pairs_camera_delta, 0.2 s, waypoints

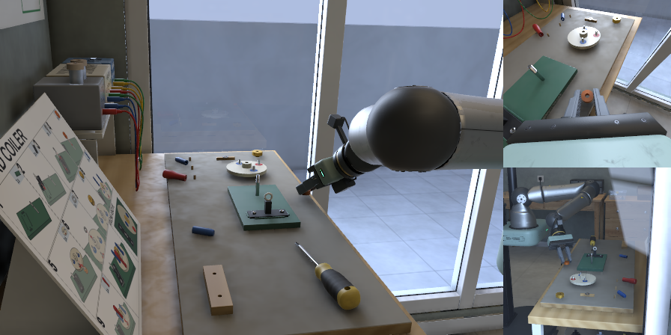R 121 43 1072, -54 40 74, 74 -20 65, 22. Base. Camera 429, 3 -95 -32

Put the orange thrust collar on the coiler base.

position x=-24 y=-17 z=-18 rotation rx=+0.2 ry=-3.9 rz=-1.3 grip=-22
